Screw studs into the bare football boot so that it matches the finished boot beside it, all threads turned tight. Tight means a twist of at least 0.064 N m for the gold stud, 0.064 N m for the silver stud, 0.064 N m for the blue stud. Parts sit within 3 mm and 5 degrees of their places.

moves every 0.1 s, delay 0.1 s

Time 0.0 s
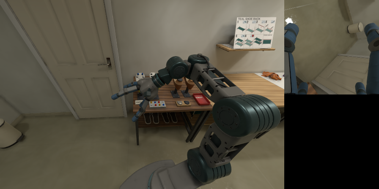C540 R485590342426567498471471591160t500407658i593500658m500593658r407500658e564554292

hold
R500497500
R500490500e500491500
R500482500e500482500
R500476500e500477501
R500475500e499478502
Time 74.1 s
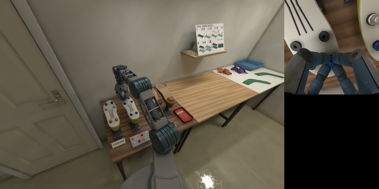C540 R459651417500600500430500571011t500485656i514500657m500515657r485500657e498580357

R501499501500559500500
R501499501501559500500
R501499501501558500500
R501499501500558500500
R502499501500558501500
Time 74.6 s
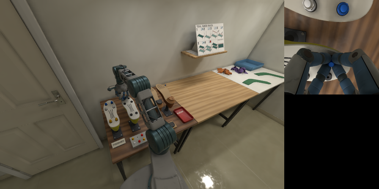C540 R459651417500600500527500596011t500485656i514500657m500515657r485500657e496577356

R502499501500558500500e500499499
R502499500500558500500
R502499500500558500500
R501499500500558500500
R501499500500558500500
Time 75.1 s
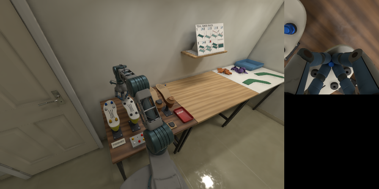C540 R459651417500600500597500526011t500485657i514500657m500515657r485500657e494576355

R501499500500558500500
R501499500500557500500t500509496i486500493m499485492r515500492
R501499500500540500500t500504498i494500497m500494497r506500497
R501499500500519500500t500499500i501500500m500501500r499500500
Rt500497500i503500500m500503500r497500500
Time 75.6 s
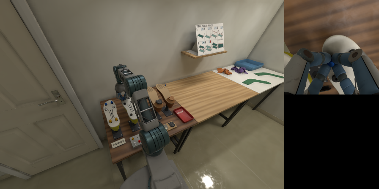C540 R459651418500600500577500436011t500485657i514500657m500515657r484500657e492575354

R500499500t500497500i503500500m500503500r497500500
hold
hold
Ri503500500m500502500
R500500500500492500500t500499500
R500500500500471500500r499500500
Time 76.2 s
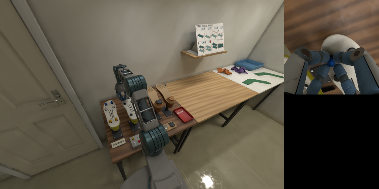C540 R459651418500600500574500433018t500481657i518500657m500519657r480500657e492575354

R500500500500452500500t500499500i502500500
R500500500500443500500
R500500499500442500500e508503503
R500500499500442500500
R501500500500443500500
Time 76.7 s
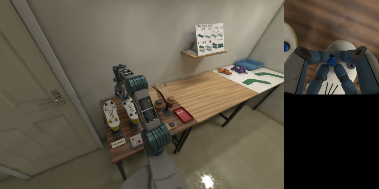C540 R459651418500600500600500505021t500480657i520500657m500520657r480500657e494576355

R500500500500443500500
R500500500500442500500
R501500500500442500500
R500500500500442500500
R499500500500442500500
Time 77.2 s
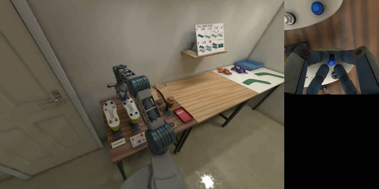C540 R459651418500600500546500589021t500480657i521500657m500520657r480500657e496577356

R500500500500442500500
R501500500500443500500e505506503
R500499500500443500500
R500500500500443500500
R500500500500442500500
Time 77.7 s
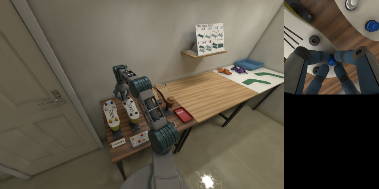C540 R459650418500600500447500585021t500480657i521500657m500520657r480500657e498579357

R500500500500442500500
R500500500500443500500
R500500500500443500500
R500500500500442499500
R501500500500442500500e503506502
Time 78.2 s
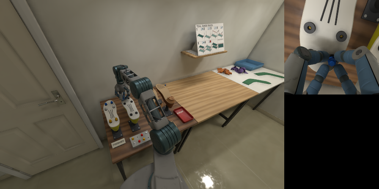C540 R459650417499600500400499498021t500480657i521500657m500520657r480500657e499580358

R499500500500442500500
R500500500501443500500
R499500499501443500500
R500500500500442500500
R501499501500442500500
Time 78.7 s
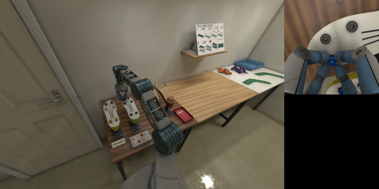C540 R459650417500600500450500413021t500480657i521500657m500520657r480500657e500582358

R500500500500443500500
R500500499500451500500t500504500i496500500m500495500r504500500e503507501
R500500500500470500500
R501500501500488500500i496500500m500495500r504500500
R500500500500496500500t500504500i496500500r505500500
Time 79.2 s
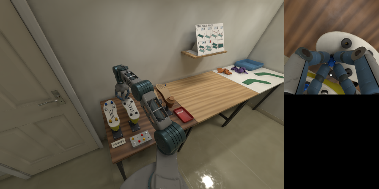C540 R459650417500600500535500406015t500483657i518500657m500517658r482500657e500585359

R500500500500507500500i496500501m500500499r499500500
R500500500500529500500t500499500i496500500
R500500500500549500500t500503498i495500497m500492496r507500496
R500500500500557500500t500507496i489500493m500485493r516500492
R499500500500558500500t500511494i483500489m500480490r521500489
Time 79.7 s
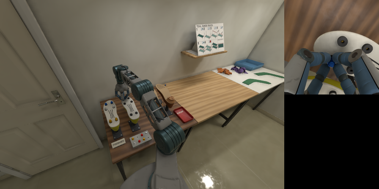C540 R459650418500600500502500400013t500485657i515500658m500517657r482500658e500584358

R500500500500558500500e500498499
R500499500500558500500r518500490
R500499500500558500500
R499499501500558500500
R499499501500558500500
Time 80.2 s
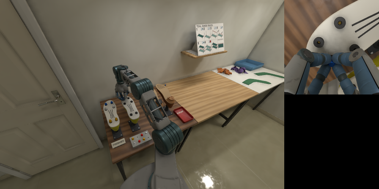C540 R459651417500600500415500448009t500487656i515500657m500515657r484500657e500582358

R500499501500558500500
R500499501500558500500e499499500
R500499502500558500500
R500499502500558500500
R500499502500558500500
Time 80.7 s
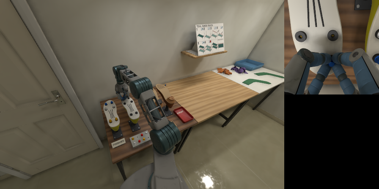C540 R459651417500600500412500547009t500486656i515500657m500515657r484500657e498580357

R500499502500558500500
R501499502500558500500
R501499501500558500500
R501499501501558500500e500498499
R501499501500558500500i484500491m501482490r518500491
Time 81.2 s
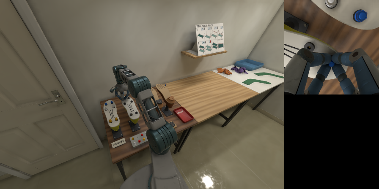C540 R459651417500600500496500600009t500486656i515500657m500515657r484500657e496578356

R501499501500558500500m501481490
R501499501500558500500m501481490
R502499501500558500500m501481489
R502499501500558500500m502481489
R501499500500558500500m502481489
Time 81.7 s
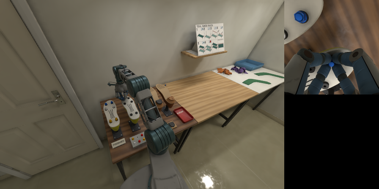C540 R459651417500600500584500555009t500486656i515500657m500515657r484500657e495577356

R501499500501558500500m502482490r519500490
R501499500501558500500m502481490
R501499500500558500500m502481490
R501499500500550500500t500506497i490500495m501488494r511500494
R501499500500530500500t500501500i498500499m500498499r502500499
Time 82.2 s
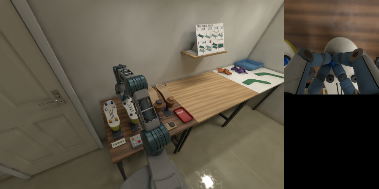C540 R459651418500600500589500455009t500486656i515500657m500515657r484500657e492575354

R501499500500511500500t500498500i502500500m500502500r498500500
R501500500500502500500t500497500i504500500m500503500r497500500
R500500500
Ri502500500
Rt500499500
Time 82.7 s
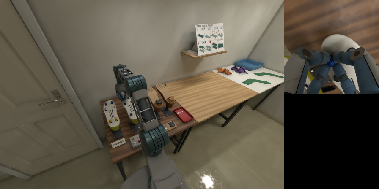C540 R459651418500600500574500433015t500483656i518500657m500517657r480500658e492575354

hold
Rt500499500i501500500m500502500
R500500500500491500500t500498501r499500500
R500500500500470500500i502500500m500502500
R500500500500452500500t500498501e507503503
R500500500500444500500
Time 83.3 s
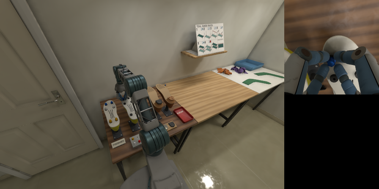C540 R459651418500600500590500456020t500481657i520500657m500520657r480500658e492575354

R501500500500443500500
R500500499500442500500
R500500499500442500500
R501500500500442500500
R500500500500442500500
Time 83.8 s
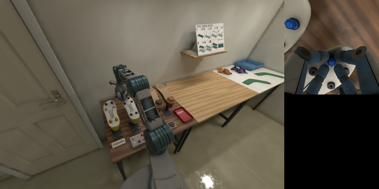C540 R459651417500600500584500554021t500480658i521500657m500520657r479500658e494576355

R500500500500443500500
R500500500500443500500
R500500500500442500500e506506504
R500500500500442500500
R501500500500443500500
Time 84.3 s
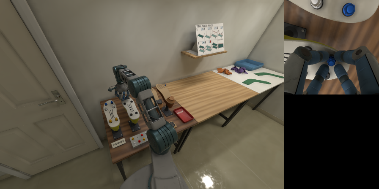C540 R459651417500600500496500600021t500480658i521500657m500520657r479500658e497578356

R500500500500443500500
R499500500500442500500
R500500500500442500500
R500500500500442499500
R500499500500443499500
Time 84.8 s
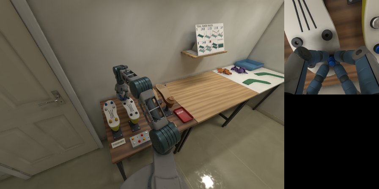C540 R459651417499600500412499548021t500480658i521500657m500520657r479500658e498580357

R499500500500443500500e503507502
R501500500500443500500
R501500500500442500500
R499500500500442500500
R499500500500442500500
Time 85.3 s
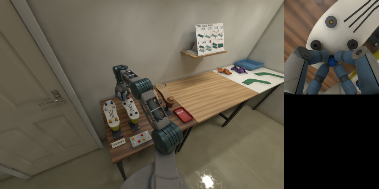C540 R459651418500600500414500449021t500480658i521500657m500520657r479500658e499582358

R501500500500443500500
R501500500500443500500
R500500500501442500500
R499500500501442500500e502506500
R500499500500451500500t500505500i491500500m500495500r505500500
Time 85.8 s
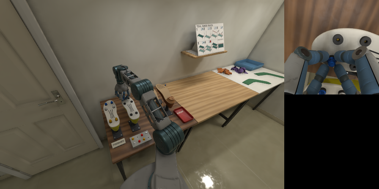C540 R459651418500600500500500400021t500480658i521500657m500520657r479500658e500583358

R501500500500471500500
R500500500500488500500t500505500i496500500m500495500r505500500
R500500500500496500500t500505500m500501500r506500500
R500501500500507500500t500504498i495500497m500494497r506500497
R500501500500529500500t500508495i487500493m500487493r512500493
